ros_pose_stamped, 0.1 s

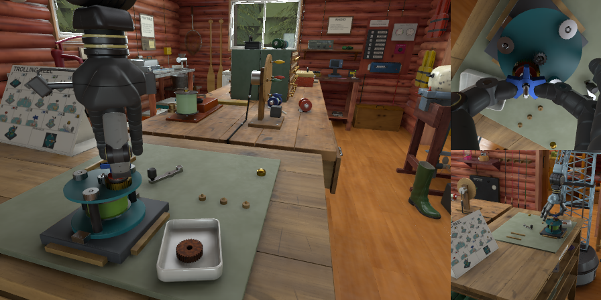R 813 16 1034, 0 0 -100, 56 -83 0, 19, tips 0 -23 158, 30 94 176, 0 19 160, -30 96 176. Camera 551 377 1223, 21 -91 -35, -97 -23 1
pose: {position: {x: 0.8125, y: 0.0160, z: 1.0337}, orientation: {x: -0.957, y: -0.292, z: -0.003, w: 0.001}}
gripper: {position: 0.0190}
thumb: {thumb_x: 0.0000, thumb_y: -0.0229, thumb_z: 0.1577}
index: {index_x: 0.0303, index_y: 0.0942, index_z: 0.1763}
middle: {middle_x: 0.0000, middle_y: 0.0194, middle_z: 0.1600}
ring: {ring_x: -0.0303, ring_y: 0.0958, ring_z: 0.1758}

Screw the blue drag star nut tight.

pose: {position: {x: 0.8108, y: 0.0181, z: 1.0334}, orientation: {x: -0.984, y: -0.179, z: -0.002, w: 0.001}}
gripper: {position: 0.0038}
thumb: {thumb_x: 0.0000, thumb_y: -0.0146, thumb_z: 0.1533}
index: {index_x: 0.0303, index_y: 0.0940, index_z: 0.1763}
middle: {middle_x: 0.0000, middle_y: 0.0030, middle_z: 0.1523}
ring: {ring_x: -0.0303, ring_y: 0.0956, ring_z: 0.1759}
